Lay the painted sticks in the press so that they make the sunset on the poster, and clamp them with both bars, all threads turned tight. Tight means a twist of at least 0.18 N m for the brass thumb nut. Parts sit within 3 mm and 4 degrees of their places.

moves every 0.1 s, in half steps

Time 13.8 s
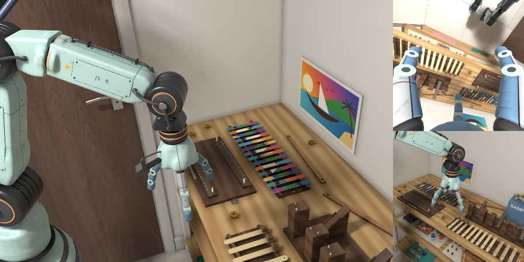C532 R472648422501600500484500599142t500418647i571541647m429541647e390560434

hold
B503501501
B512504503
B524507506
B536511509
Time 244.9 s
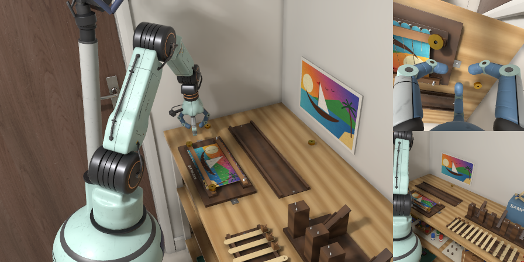C532 R474710588500600503492497600042t500471632i524514632m476515633e456592520

R540500590504432498500
R540502590504432498500
R537504584505434497500m500499500
R533522574505442497500
R526542557505454497500
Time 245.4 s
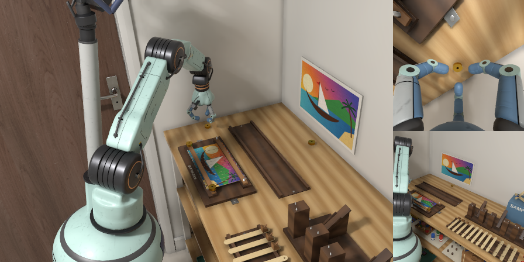C532 R484712609499600506441495581041t500472632i525514632m475514633e460608533

R516548531504474498500
R507542511
R502524501
R498510499
hold
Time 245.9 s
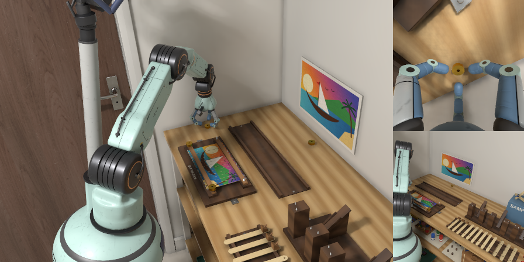C532 R486721613499600507432494573041t500472632i525514632m475514633e462615537

hold
hold
R502512501500504500500
R502526501500506500500
R502528501500506500500
R499522502
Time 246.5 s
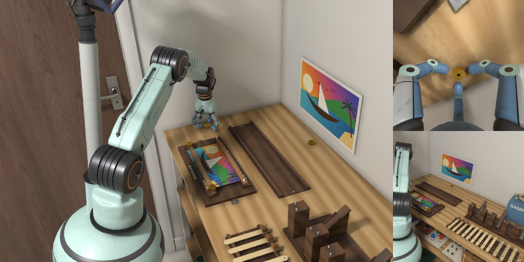C532 R486725613499600507435494576041t500472632i525514632m475514633e462618539

R500512500
hold
R500500500t500505500i496498500m504497500
hold
Ri496498500m504497500
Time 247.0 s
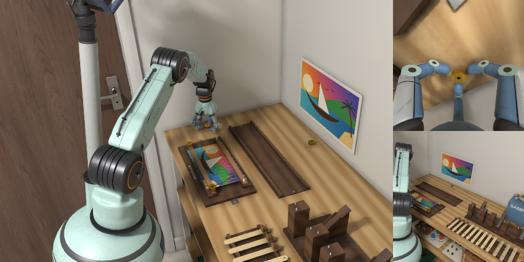C532 R486726613499600507435494576035t500475632i523513632m478512633e462619539

Rt500503500i496497500m505498500
Ri496497500m505498500
Rt500503500i496497500m505498500
Rt500503500i496498500m505497500
Rt500503500i496498500m505497500
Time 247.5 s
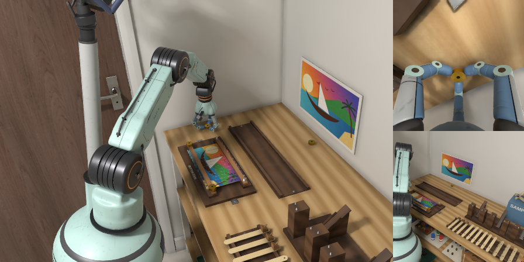C532 R486726613499600507435494576023t500479633i517510633m484509633e462619539

Rt500499500i499500499m501499499
Rt500501499i497498498m503498497
Rt500502498i495498497m504497496
Rm504498497
Rt500504499i495498498m505498498
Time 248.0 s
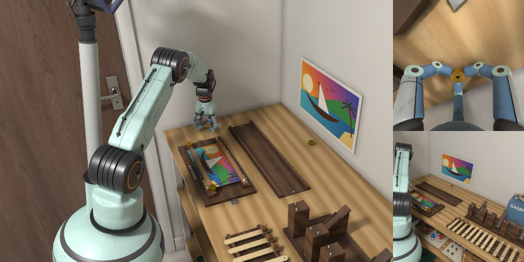C532 R486726613499600507435494576022t500479632i516509632m485508632e462619539

Rt500503499
Ri496497498
R500496500
R500480500498500499500
R500460500498498499500
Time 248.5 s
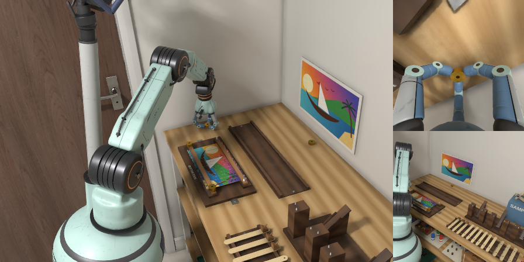C532 R486723613500600507435495576022t500480632i517509633m485509632e462618539

R501436493497488497500
R505422481497472497500
R509444461497442497500
R513476440497414497500
R513494433495402496500
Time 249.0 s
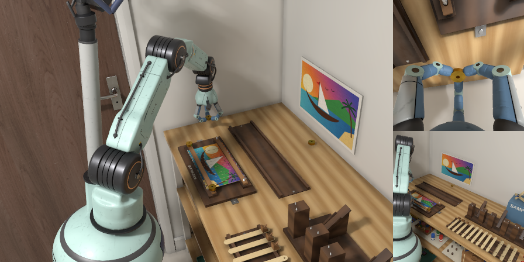C532 R488710603500600504406498534022t500480632i517509633m485509632e461606531

R513498433495400496500
R513500433497402497500
R513500431497400497500
R513500433497402497500t500503498m503497498
R511502439496408499500
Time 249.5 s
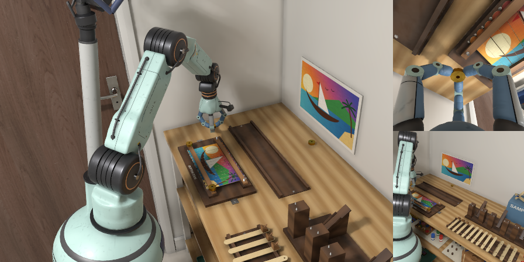C532 R491710585501600502416501445022t500480632i516509633m485508632e463597521

R510508454497428500500
R507512467498452499500
R503510484498476499500
hold
hold
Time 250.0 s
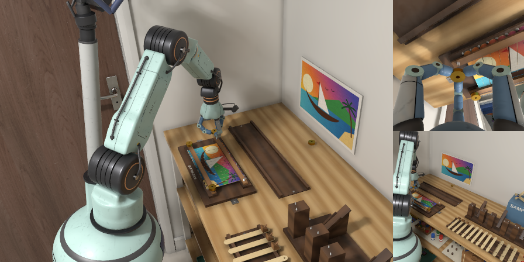C532 R492712579501600500437501422022t500480632i516509632m485508632e464595518

hold
hold
R507506498
R514512496
R510514498502500501500
R503510500
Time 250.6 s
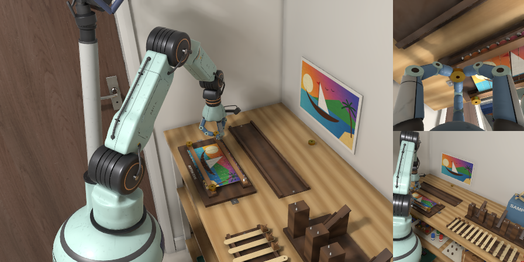C532 R494715578500600501437501422022t500480632i516509632m485508632e465596518

R500508500
R500506500
R500506500
R500506500
R500508500
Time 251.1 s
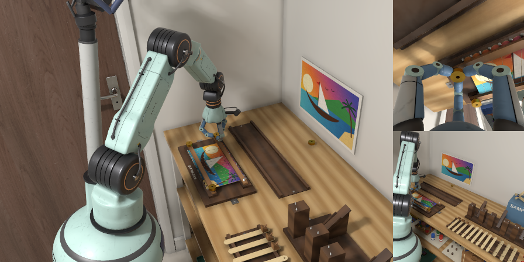C532 R494716578500600501437501422022t500480632i516509632m485508632e466597519

R500510500
hold
hold
Ri496496497
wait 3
R502500501500550500500t500506497i493494495m507496496
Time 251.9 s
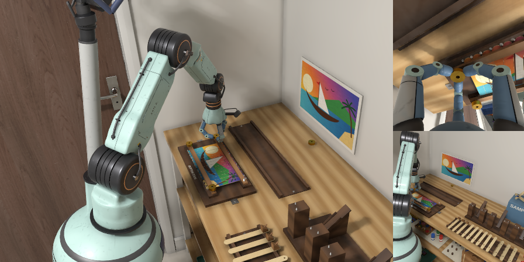C532 R494718578500600501433501426022t500480632i516508632m485508632e466598519

R500500503500598500500t500510494i488492491m512493492
R500500503500614500500t500511494i487492490m513491491
R502498501500618500500
R502498501500620500500t500510494i487492491
R502498501500620500500
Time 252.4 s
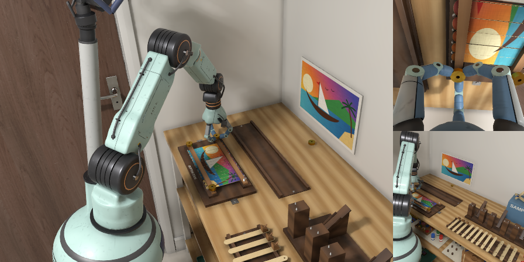C532 R494718579501600501403501526020t500481632i516508632m486509632e466598520

R503498500500618500500
R503500500500616500500
R503498500500618500500
R501498498500618500500
R501500498500618500500
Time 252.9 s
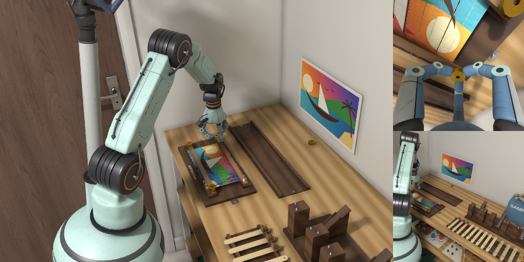C532 R495718579501600500480500598020t500481632i516508632m486509632e466598520

R501498498502620501500
R501498498502618501500
R500500497500618500500
R498500499500620500500
R498498499500618500500m511490492
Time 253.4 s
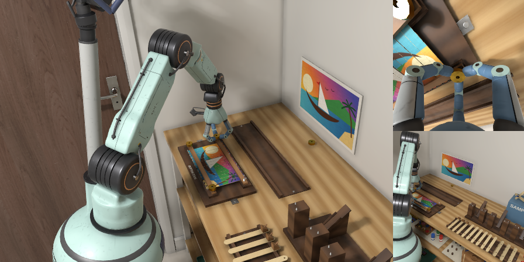C532 R495718578501600500580499560020t500481632i516508632m486509632e466598520

R498498499502616501500
R498500499502618501500
R497500500500620500500
R499500502500618500500
R499500502500620500500
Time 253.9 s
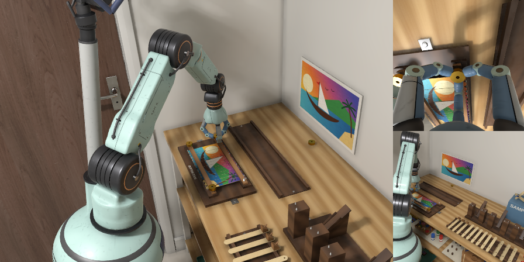C532 R495718578500600500589500455020t500481632i515508632m486508632e466598520

R499498502500618500500
R497500503500618500500
R499500504501618498500t500508495i491494494m509492494
R499500504501618498500t500503498i497498498m503497498
R502500504500612500500t500499500i501500500m499500500
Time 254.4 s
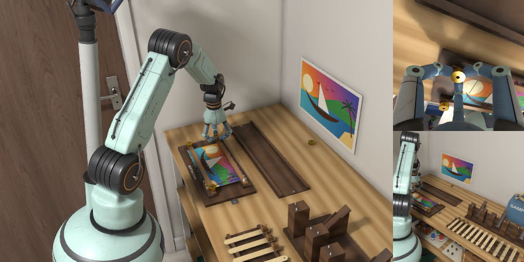C532 R494718578500600501499501400021t500480632i516509632m485509633e466598520

R502500504500570500500t500496500i502501500m498501500
Rt500495500i504502499m496502499
Rt500494500i505503500m494503499
R502500501500500500500t500498500m494502499
R500500500500492500500m496501500
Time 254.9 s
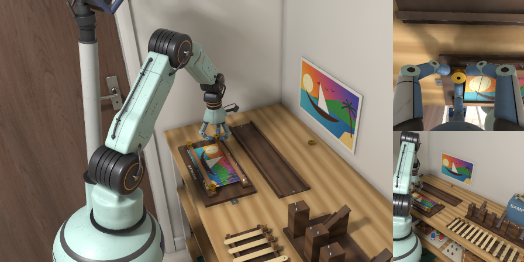C532 R495718579500600501479501402034t500475632i521512632m479513632e466598520

R500500500500454500500m499500501
R500500500500412500500
R500500500500392500500
R500498500500390500500
R500498500500390500500t500500501
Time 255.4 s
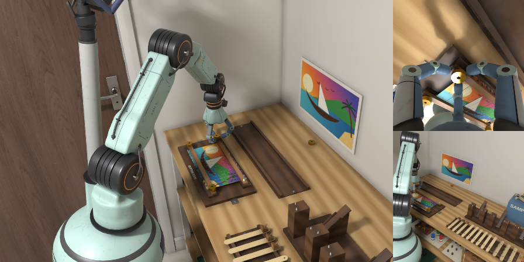C532 R495718579500600500552500414034t500475632i522512632m478512633e466598520

R500500500500388500500
R500500500500390500500
R500500500500390500500
R500500500500390500500
R500500500500390500500
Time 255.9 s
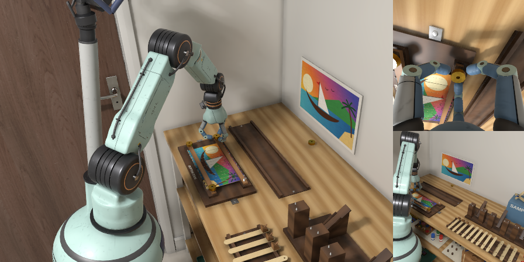C532 R495718579500600500599500512034t500475633i522512632m478512633e466598520

R500500500500390500500
R500500500500388500500
R500500500500388500500
R500500500500390500500
R500500500500390500500
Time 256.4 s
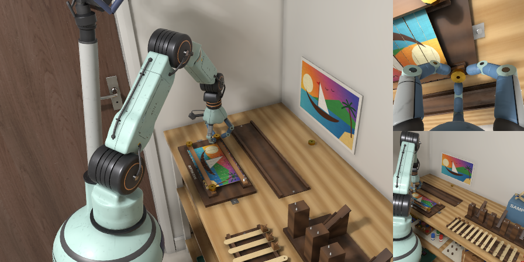C532 R495718578501600500539499592034t500475633i522512632m478512633e466598520

R500500500500390500500
R500500500500388500500
R500500500500390500500
R500500500500388500500
R500500500500390500500
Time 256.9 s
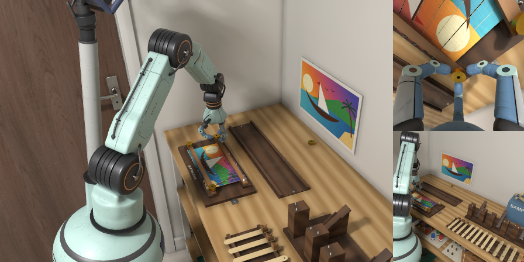C532 R495718578500600501439500580034t500475633i522512632m478512633e466598520

R500500500500390500500
R500500500500388500500
R500500500500390500500
R500500500501392498500
R500500500501390498500
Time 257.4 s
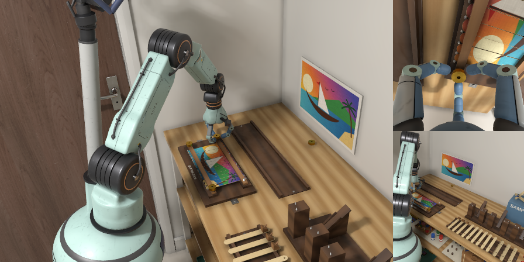C532 R495718579500600501401501488034t500475633i522512632m478512633e466598520

R500500500500390500500t500505500i496498501m505497500
R500500500500388500500
R500500500500396500500t500505500i496498500
R500500500500436500500t500504500i495497500m505497500
Rt500503500i495497500m505497500
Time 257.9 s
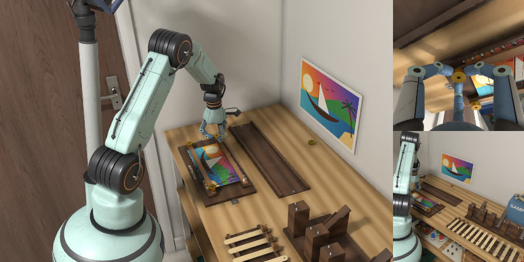C532 R495718579500600501441500419023t500481633i517510633m483509633e466598520

Rt500500498i497499498m503499498
Rt500504496i493496494m508496494
R500502500500508500500t500508494i488493490m513493490
R500500500500546500500t500510494i486492490m514492489
R500498500500588500500i487493491
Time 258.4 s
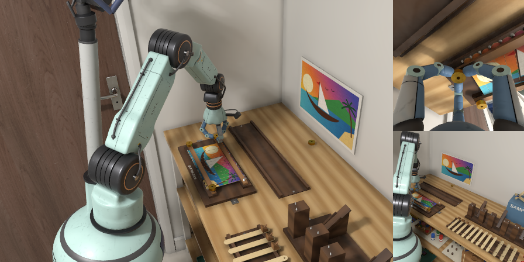C532 R495718578500600501423500436020t500482631i516508631m485509632e466598520

R502498501500606500500t500508495m513492491
R502498501500610500500
R500498500500612500500
R500498500500612500500
R500498500500612500500
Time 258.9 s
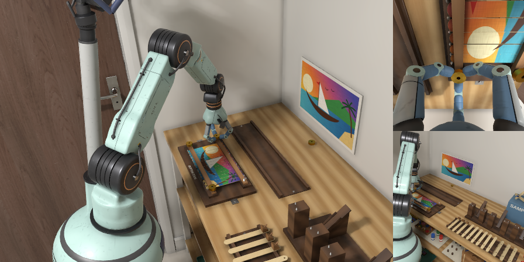C532 R495718578501600501406500534020t500482631i516508631m485509632e466598520

R500498500500612500500
R500498500499610502500
R500498500499612502500i486495492
R502498501500610500500
R502498501500610500500
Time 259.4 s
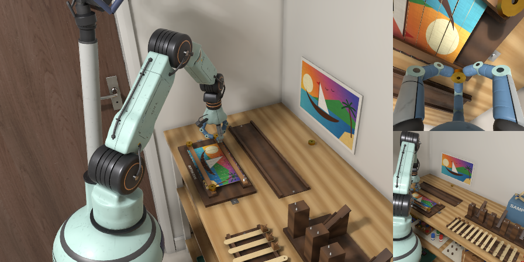C532 R495718578501600500483500598020t500482631i516508632m485509632e466598520

R500498500500610500500
R500498500500612500500
R502498501500610500500
R502498501500610500500
R500498500502610501500
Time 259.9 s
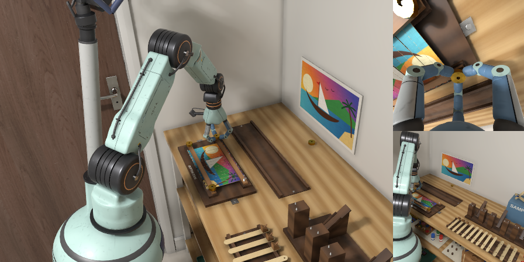C532 R495718579501600500577500564020t500482631i516508632m484508632e466598520

R500498500502610501500
R500498500500610500500
R500498500500610500500
R500498500500612500500
R500498500500612500500
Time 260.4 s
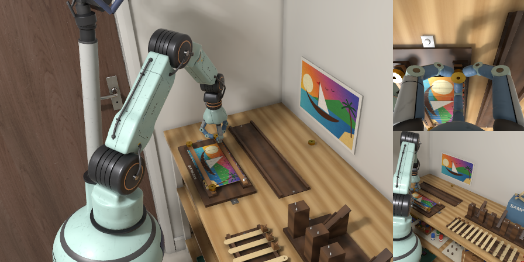C532 R495718578500600500597500476020t500482631i516508632m484508632e466598520

R500498500500612500500i487495491m513491490
R500498500500610500500
R500498500500612500500
R500498500500612500500t500506497i490496494m510494493
R500498500500610500500t500502499i496499498m504498498
